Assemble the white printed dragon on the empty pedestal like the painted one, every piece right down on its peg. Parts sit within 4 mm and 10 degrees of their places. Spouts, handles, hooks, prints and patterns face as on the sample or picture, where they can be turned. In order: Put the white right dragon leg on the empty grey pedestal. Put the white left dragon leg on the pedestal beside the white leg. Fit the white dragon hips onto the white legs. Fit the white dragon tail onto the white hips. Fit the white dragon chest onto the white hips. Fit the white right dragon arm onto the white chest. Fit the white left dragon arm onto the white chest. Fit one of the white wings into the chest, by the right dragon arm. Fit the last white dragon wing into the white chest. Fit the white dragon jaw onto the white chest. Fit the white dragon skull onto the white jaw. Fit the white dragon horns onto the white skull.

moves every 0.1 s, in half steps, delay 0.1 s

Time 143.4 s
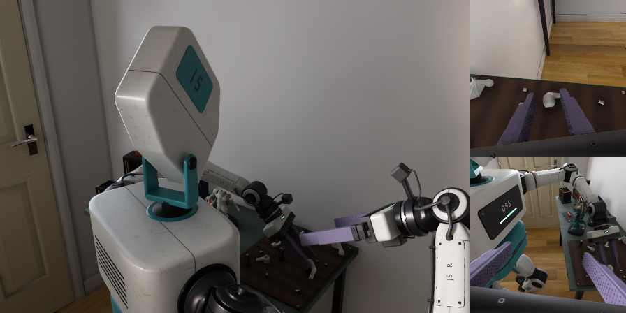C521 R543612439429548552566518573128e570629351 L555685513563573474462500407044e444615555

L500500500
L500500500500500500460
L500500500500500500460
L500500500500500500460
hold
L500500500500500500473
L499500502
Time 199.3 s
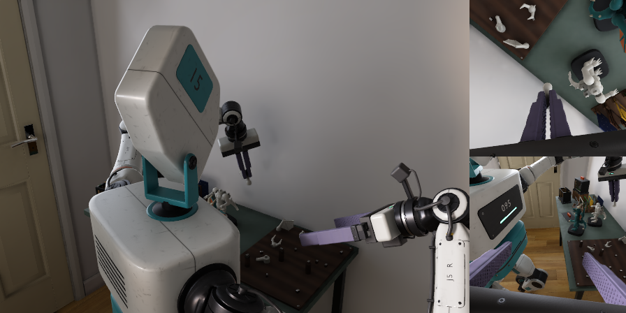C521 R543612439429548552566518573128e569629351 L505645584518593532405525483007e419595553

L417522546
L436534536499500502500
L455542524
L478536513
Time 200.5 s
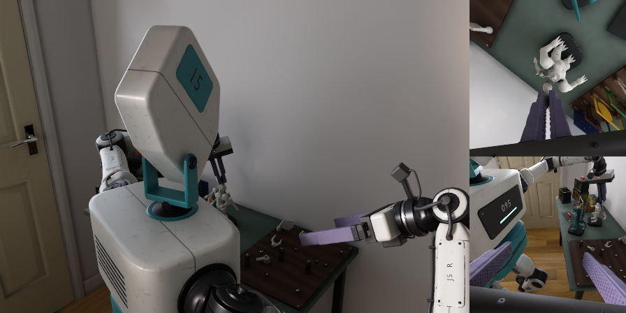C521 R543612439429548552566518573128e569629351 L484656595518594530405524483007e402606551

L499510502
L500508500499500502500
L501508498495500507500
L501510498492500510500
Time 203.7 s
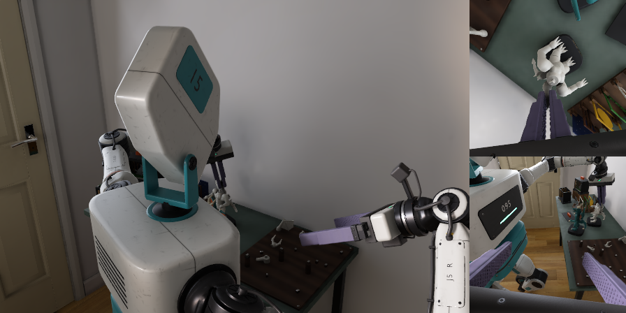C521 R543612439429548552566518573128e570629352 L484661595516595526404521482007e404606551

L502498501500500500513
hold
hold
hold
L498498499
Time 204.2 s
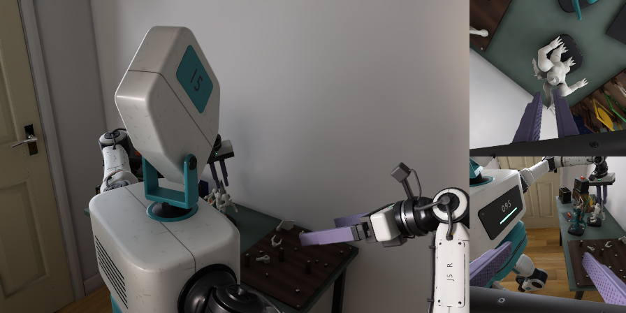C521 R543612439429548552566518573128e570629352 L484660595516595526404521482020e404606551

L498486499
L503470499
L513454494496494501500e520474503
L525448490490486498500e537462505
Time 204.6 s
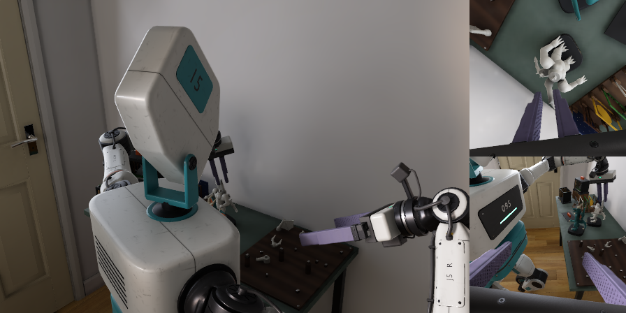C521 R543612439429548552566518573128e570629352 L485656595516595525404521481020e404605551

L539458487482478498500
L549474484478474496500
L552486481479472494500
L551496478479470492500
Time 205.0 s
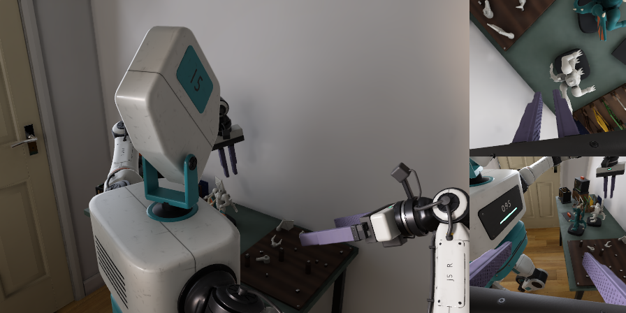C521 R543612439429548552566518573128e570629351 L494647592515598515410519462020e415597553

L552500481478472490500
L552500481479472488500
L552500481481470489500
L552500481483472488500
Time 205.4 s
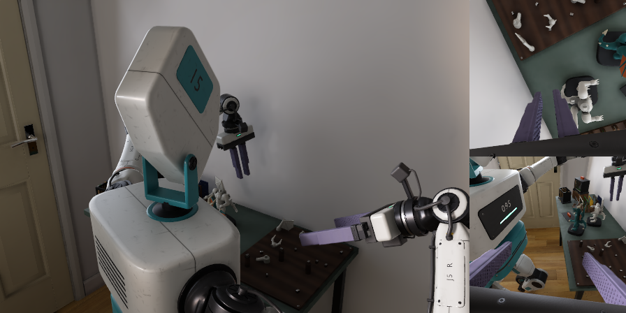C521 R543612439429548552566518573128e570629352 L504647587519598503420517442020e424595553

L552502481484472486500
L549506482483470483500
L550510480483472483500
L550514480485472482500
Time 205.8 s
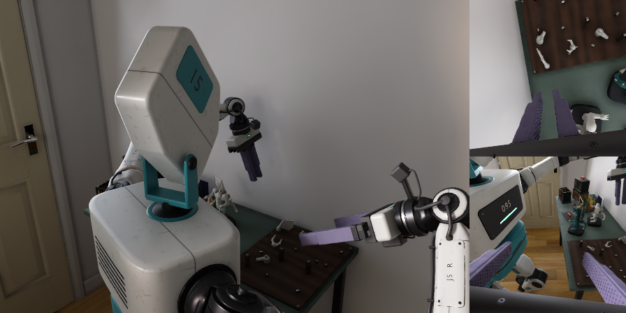C521 R543612439429548552566518573128e570629352 L517648582531595495440515422020e429596554

L552522481487472483500
L549530482488472481500e490512503
L549542482489470479500
L549552482489470479500
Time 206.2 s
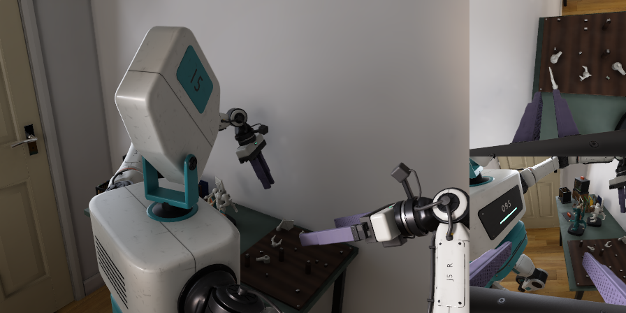C521 R543612439429548552566518573128e570629352 L528654578545589493460513409020e429599555

L545572482490474479500
L540586485494476483500
L527584491496484488500
L513572494498492493500
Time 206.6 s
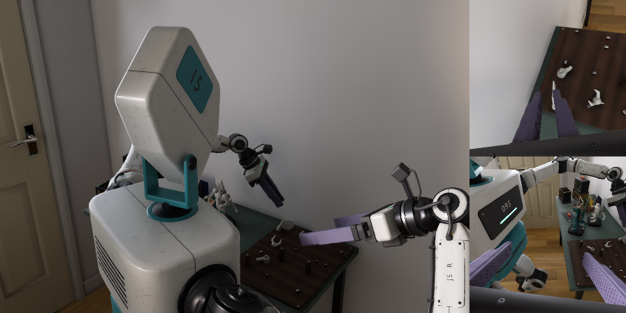C521 R543612439429548552566518573128e570629352 L537670574557582498481510402020e427605556

L503552499
L500532500
L500516500
L500506500
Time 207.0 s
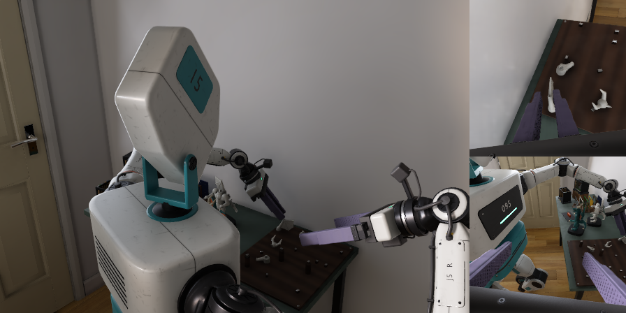C521 R543612439429548552566518573128e570629352 L538680574559581498483510402020e427610556

hold
hold
L500510500500500500512
L500520500e506498500
L500528500e506500500
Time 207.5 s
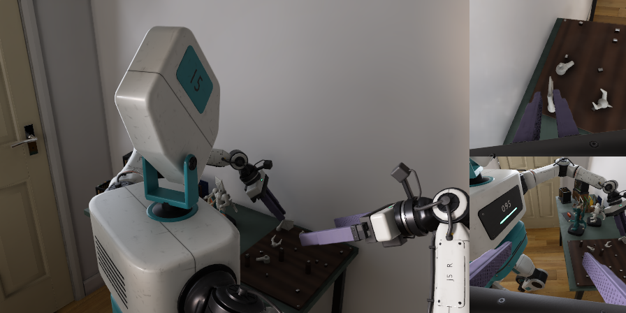C521 R543612439429548552566518573128e570629352 L538681574559581498483510402020e428610556

L500526500e502510501
L497524501e502510501
L499516502
hold
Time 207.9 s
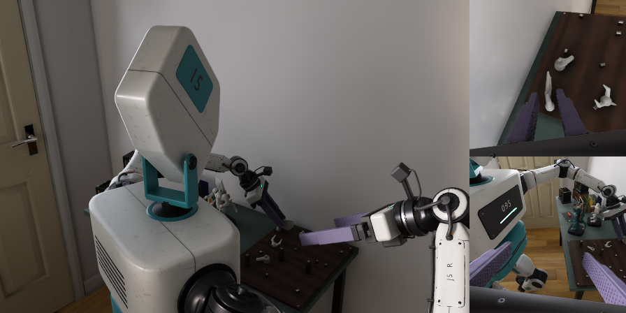C521 R543612439429548552566518573128e570629351 L538687574559581498483510402032e429612556

hold
hold
L500500500500500500468
hold
hold
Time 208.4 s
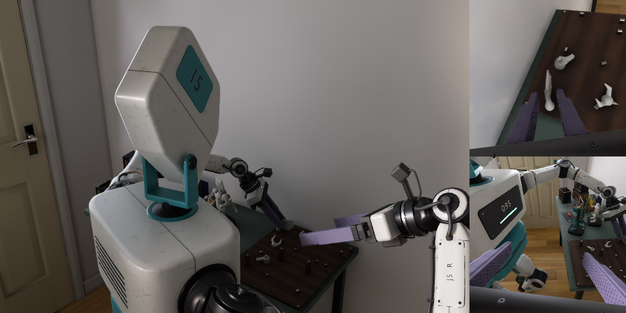C521 R543612439429548552566518573128e570629351 L538688574559581499483511402032e429612556

hold
hold
hold
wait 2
L502494501501498498500
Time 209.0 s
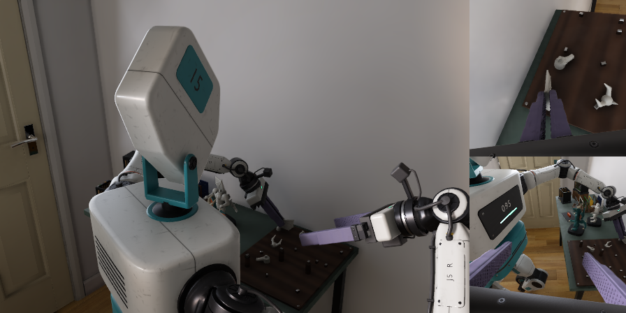C521 R543612439429548552566518573128e570629351 L538688574559581498483510402008e429612556

L506482502501498496500
L510470502502498494500
L514458503501498492500
L518448504502500490500
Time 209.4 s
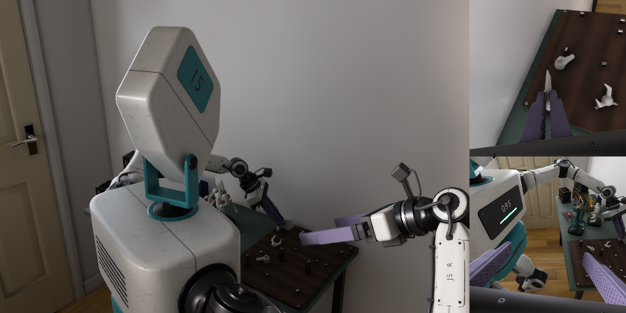C521 R543612440429548552566518573128e570629351 L538688574559581499483511402008e429612556

L520442503505500487500
L522440504
L522440504504498484500
hold
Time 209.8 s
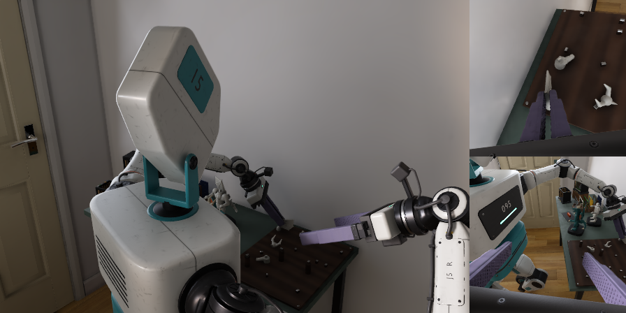C521 R543612440429548552566518573128e570629352 L538687574558582499483510402008e429611556

hold
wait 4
L522446504
L520446503503500486500
hold
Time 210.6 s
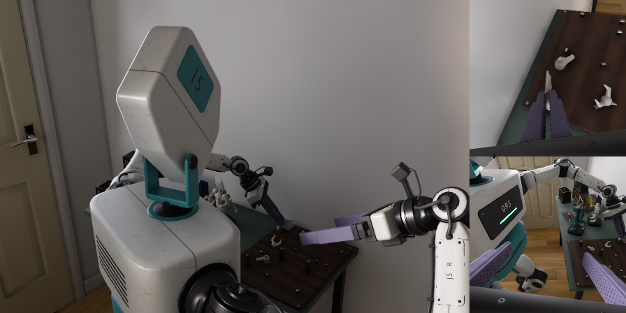C521 R543612440429548552566518573128e570629352 L538687574558582499484510402007e429611556

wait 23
L518450502
hold
L518450502503500486500
hold
